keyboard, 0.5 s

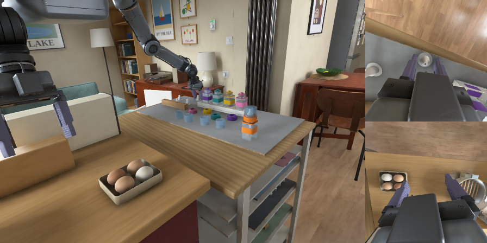R -274 157 350, 23 94 -25, -55 -9 -83, 94. L 85 406 1483, 18 95 24, 80 0 -60, 45. Base. Camera 436, -3 37 93, 100 7 0

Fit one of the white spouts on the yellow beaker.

L> a1 f2 x25
